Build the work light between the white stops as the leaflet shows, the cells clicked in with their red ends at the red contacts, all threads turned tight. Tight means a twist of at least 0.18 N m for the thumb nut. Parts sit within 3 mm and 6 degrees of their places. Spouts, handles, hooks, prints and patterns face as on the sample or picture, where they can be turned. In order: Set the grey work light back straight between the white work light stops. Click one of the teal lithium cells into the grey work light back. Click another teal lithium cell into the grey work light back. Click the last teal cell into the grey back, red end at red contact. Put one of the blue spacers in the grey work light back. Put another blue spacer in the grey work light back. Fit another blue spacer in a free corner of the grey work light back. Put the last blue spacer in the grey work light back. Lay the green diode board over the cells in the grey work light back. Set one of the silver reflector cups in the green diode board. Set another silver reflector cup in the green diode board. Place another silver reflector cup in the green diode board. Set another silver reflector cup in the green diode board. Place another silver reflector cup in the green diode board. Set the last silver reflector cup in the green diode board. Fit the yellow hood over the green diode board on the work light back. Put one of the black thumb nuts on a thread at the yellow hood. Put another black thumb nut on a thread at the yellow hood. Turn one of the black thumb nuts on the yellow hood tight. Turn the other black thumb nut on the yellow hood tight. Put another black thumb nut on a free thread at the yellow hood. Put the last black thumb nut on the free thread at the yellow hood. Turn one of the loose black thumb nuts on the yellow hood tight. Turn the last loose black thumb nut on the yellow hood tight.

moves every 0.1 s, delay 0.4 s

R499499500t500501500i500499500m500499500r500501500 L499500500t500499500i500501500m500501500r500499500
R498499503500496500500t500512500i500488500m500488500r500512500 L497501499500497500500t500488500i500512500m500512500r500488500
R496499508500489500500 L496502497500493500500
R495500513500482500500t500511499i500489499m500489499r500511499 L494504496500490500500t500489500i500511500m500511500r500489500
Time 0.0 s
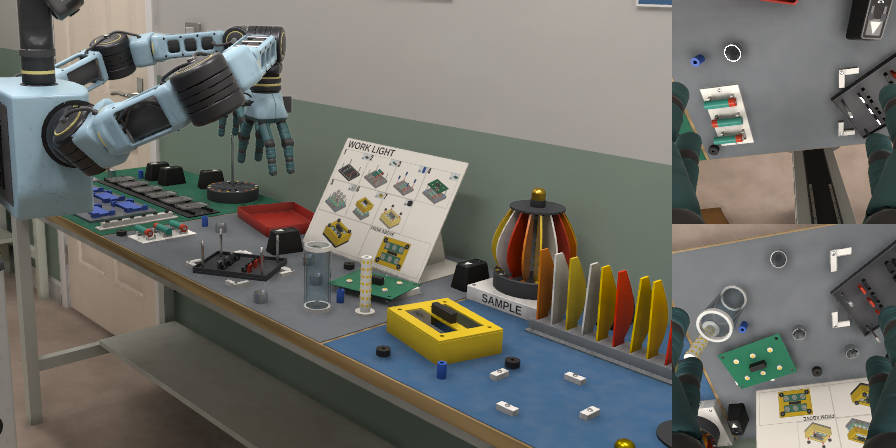C515 R468578665500600500446500584112t519434631i519566631m481566631r481434631e451536591 L444583769500600500554500416112t519566631i519434631m481434631r481566631e368539775

R493500516500477500500t500511499i500490499m500490499r500510499 L493505496500488500500t500489500i500511500m500511500r500489500
R492500520500472500500t500512500i500489500m500489500r500511500 L493506495500487500500t500489500i500511500m500511500r500489500
R491499524500467500500t500513500i500488500m500488500r500512500 L492506495500486500500t500489500i500511500m500511500r500489500
R491499526500464500500t500513500i500488500m500488500r500512500 L491507494500484500500t500489500i500511500m500511500r500489500
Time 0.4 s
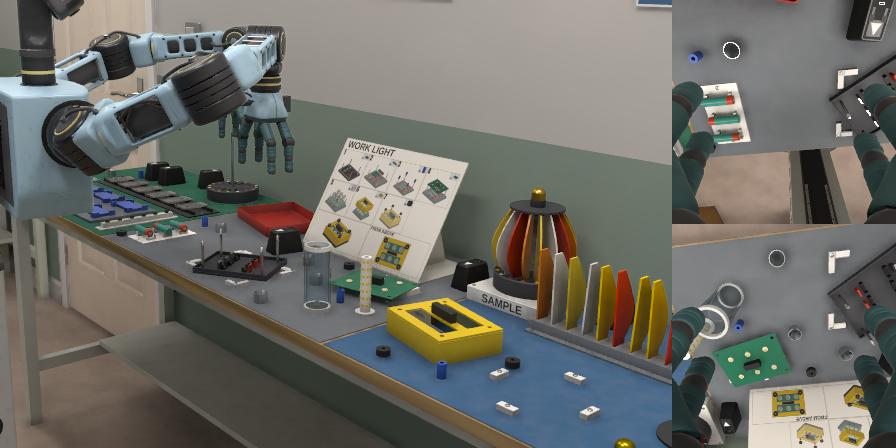C515 R467578666500600500441500581094t519445631i519556632m481556632r481444632e451535592 L444583769500600500557500418095t519555631i519444631m481444631r481556631e368539776

R491500528500462500500t500512500i500488500m500488500r500512500 L490508493500481500500t500489500i500511500m500511500r500489500
R490500528500461500500t500512500i500488500m500488500r500512500e506494526 L489509491500478500500t500489500i500511500m500511500r500489500
R490500529501460500500t500505500i500488500m500488500r500512500 L489510490500477500500t500488500i500511500m500511500r500488500
R490502528501460500500t500505500i500495500m500495500r500505500 L488510490500476500500t500495500i500511500m500511500r500489500
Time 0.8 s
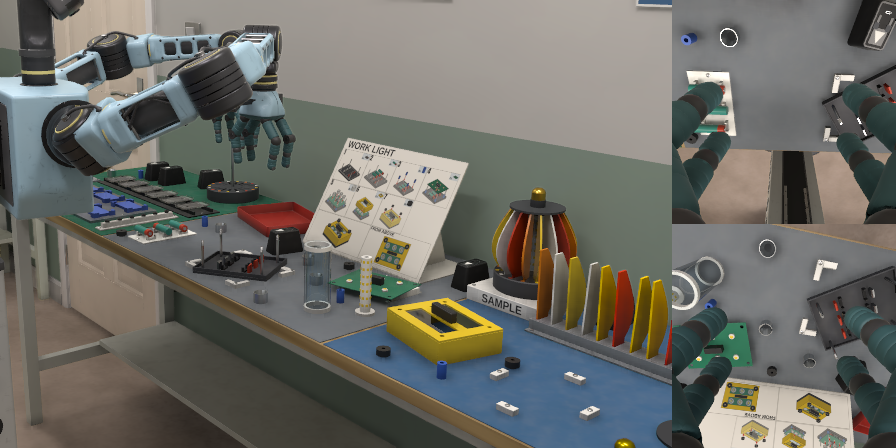C515 R465578673500600500418500557067t519460631i519543631m481543631r481457631e453534597 L442585767500600500569500427070t519542631i519456631m481456631r481544631e366539777

R490506528501460500500t500503500i500495500m500495500r500505500 L488510490500476500500t500495499i500505499m500505499r500495499
R490511528501460500500t500505499i500493499m500493499r500507499 L488511491500476500500r500498499
R490515529500460500500t500515496i500477493m500477493r500523493 L488511491499476500500t500491498i500510497m500510497r500490497
R491522527500462500500t500506499i500490498m500490498r500510498 L488511490499476500500t500499500i500502500m500502500r500498500
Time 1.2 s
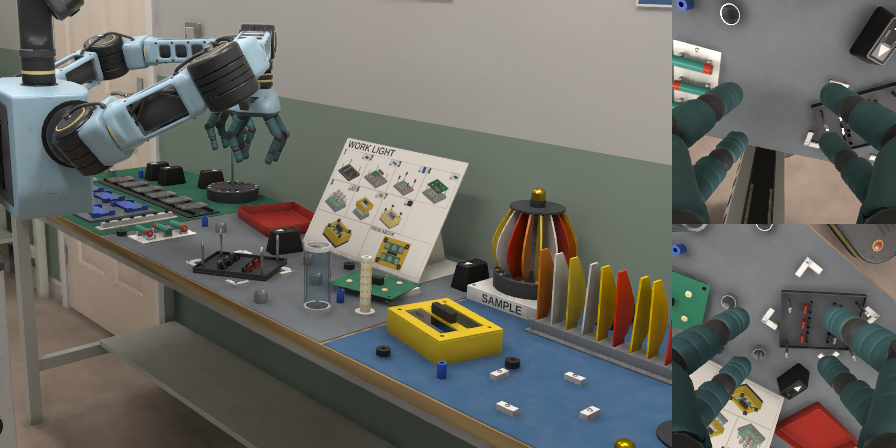C515 R462578683500600500401500516042t519471631i519530631m481530631r481470631e455532606 L439588765500600500584500446043t519528632i519469632m481469632r481531632e364539778

R492531525501465500500t500496501i500504501m500504501r500496501 L488510490500476500500t500493498i500513497m500513497r500487497
R492538522501468500500e507513521 L488510490500476500500t500504501i500498501m500498501r500502501e494497502
R492542520501470500500 L489510490500477500500
R493544518501472499500 L489510490500477500500
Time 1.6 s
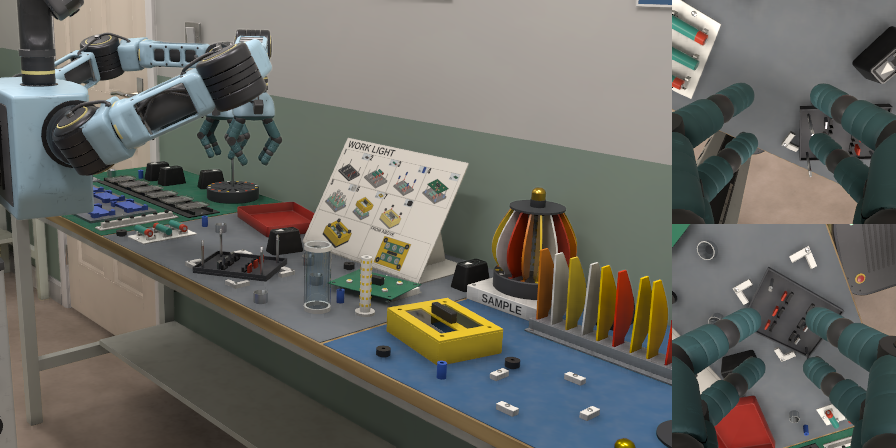C515 R459581692500600499404499471018t519482629i519516629m481516629r481484629e457533615 L435592762500600500596500471030t519522630i519476630m481476630r481523630e361540780

R493546518501474500500 L489510491500477500500
R494546517501475500500 L489510491500476500500
R494546516501476500500 L489510490500477500500r500501500
R494545516500476499500 L489509491500479500500
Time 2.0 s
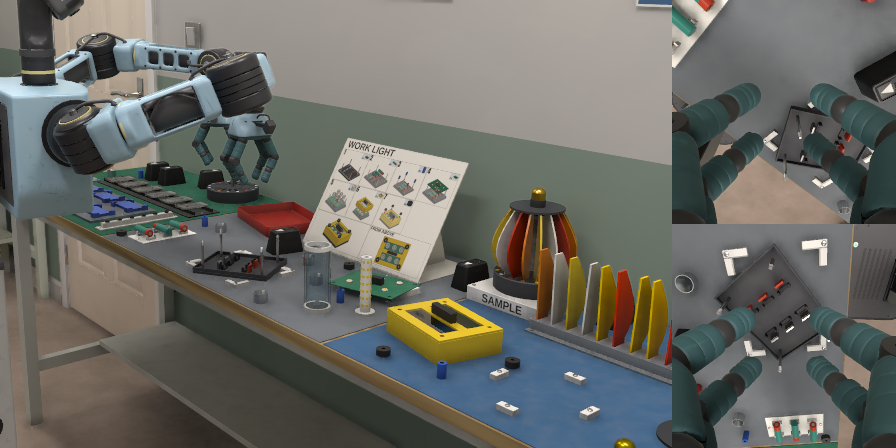C515 R456594700500600499421499439033t519475631i519524631m481524631r481476631e459537623 L432596758500600500600500498031t519524631i519477631m481477630r481523630e358539781

R494545516500477499500 L491508492500482500500
R494541515501478500500 L492506494499485500500
R495536513501481500500 L493505494499487500500
R496530510501484500500 L494505495500488500500
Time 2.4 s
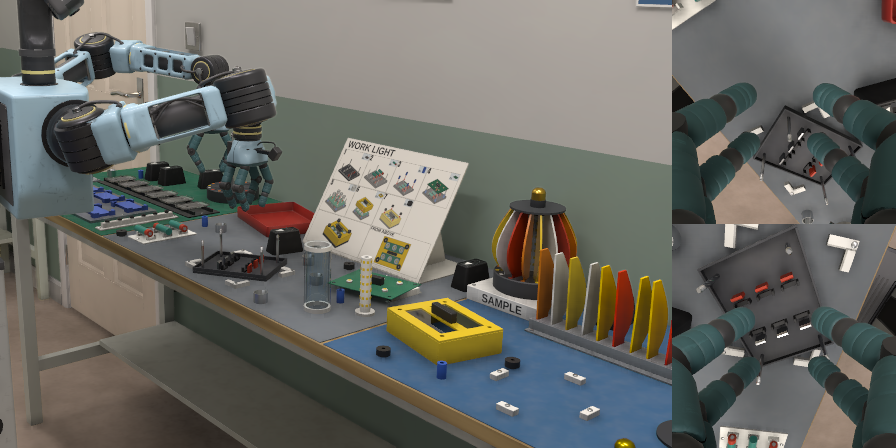C515 R455609706500600500442499419034t519475631i519525631m481525631r481475631e461543629 L428599756500600501597500524034t519525631i519476631m481476631r481524631e357539782

R497525508501487500500 L494505494500488500500
R497518506501490500500 L495504495500491500500
R498511503
hold
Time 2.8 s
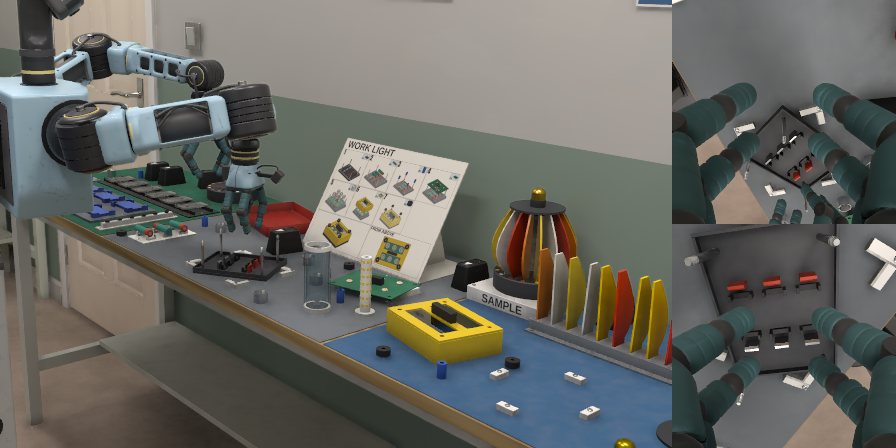C515 R453622711500600499463499407034t519475631i519525631m481525631r481475631e462550636 L426602754500600500591500541034t519525631i519476631m481476631r481525631e355539782

hold
hold
hold
hold
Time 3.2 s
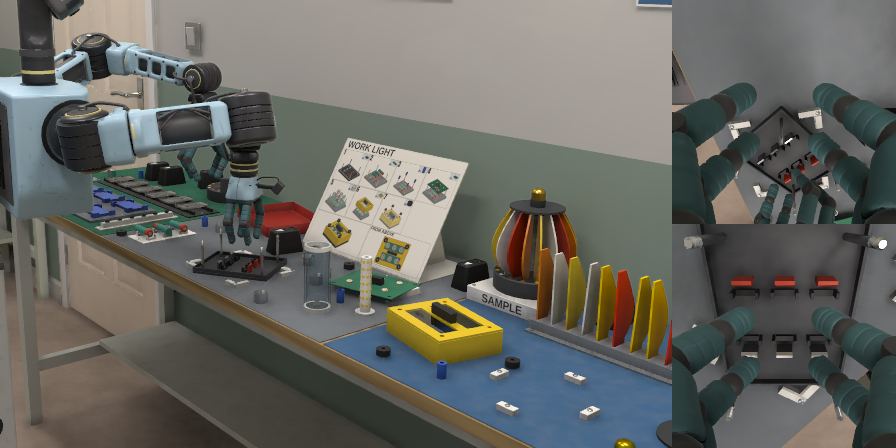C515 R452628713500600500473500404034t519475631i519525631m481525631r481475631e461554639 L425603752500600500587500549034t519525631i519475631m481476631r481525631e355539783

hold
R499498499 L499499499
hold
hold
L499499499
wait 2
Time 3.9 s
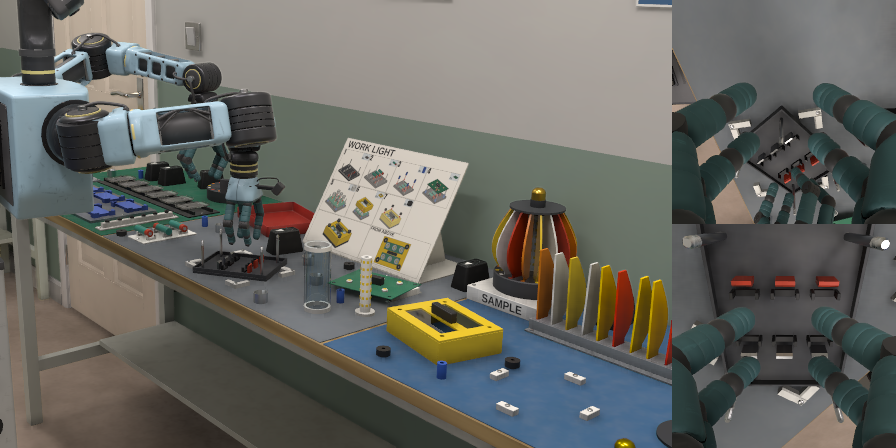C515 R452628713500600500474500404034t519475631i519525631m481525631r481475631e461554639 L425603752500600500587500549034t519525631i519475631m481476631r481525631e355539783

Ri500501500m500501500r500499500
Rt500487502i500513502m500513502r500487502
Rt500463500i500538500m500538500r500462500
Rt500444489i500555490m500555490r500445490
Rt500449482i500553483m500553483r500447483
Rt500468483i500538480m500538480r500462480
Rt500484489i500521486m500521486
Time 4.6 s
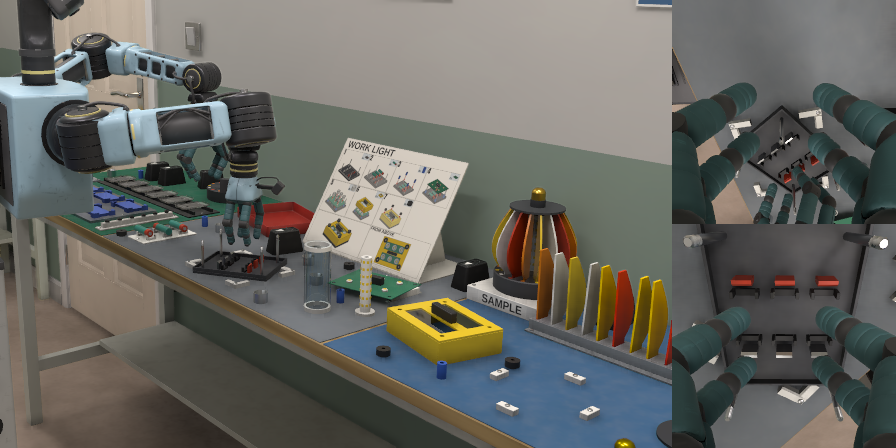C515 R452628713500600500473500404048t519467632i519531632m481531632r481469632e461554639 L425603752500600500587500549034t519525631i519476631m481476631r481525631e355539783

hold
Rm500504497r500495496
R498501499t500508505i500491506m500491506r500508505
R493506500500501499500t500514509i500487509m500487509r500513508
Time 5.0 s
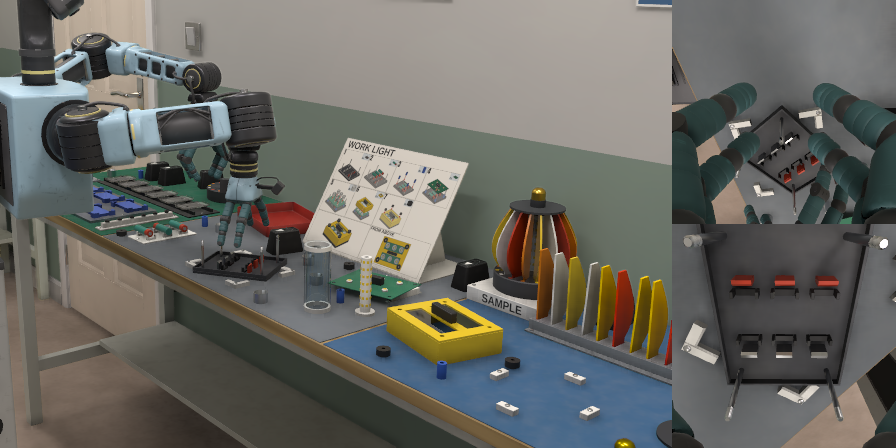C515 R452628713500600500473500404112t519410616i519588618m481588618r481412618e462554639 L425603752500600500587500549034t519525631i519476631m481476631r481525631e355539783

R488511502i500487508m500488508e498502509
R485515503500501499500t500505502i500494503m500494503r500504502e497502512
R485514503500501500500t500505503i500496502m500496502r500503502e498505510
R489509502500501500500i500496503m500496502e499505506
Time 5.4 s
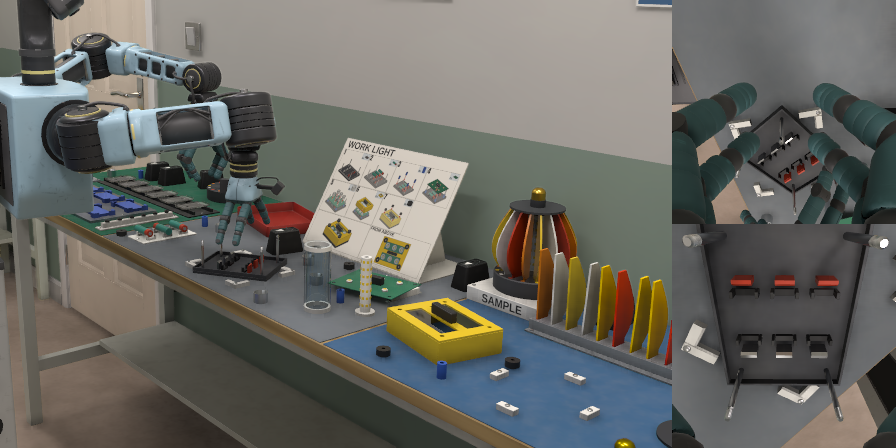C515 R452628713500600500473500404112t519410617i519590616m481590616r481412618e462554639 L425603752500600500587500549034t519525631i519476631m481476631r481525631e355539783

R494505500i500495503r500506503e499503505
Rt500513506i500479509m500480509r500522509
Rt500506503i500490505m500490505r500510505
Rt500498499i500503498m500502499r500495497
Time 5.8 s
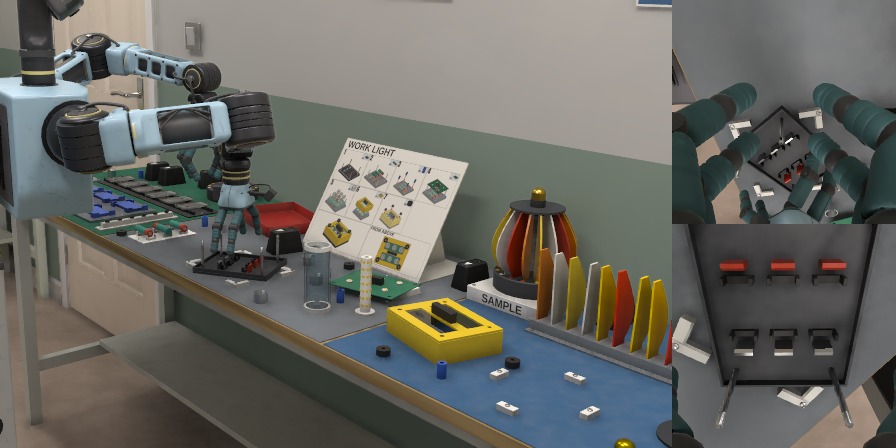C515 R448633714501600500472500404112t519420622i519581622m481581622r481421623e461555642 L425603752500600500587500549034t519525631i519475631m481476631r481525631e355539783

Rt500493497
hold
hold
hold
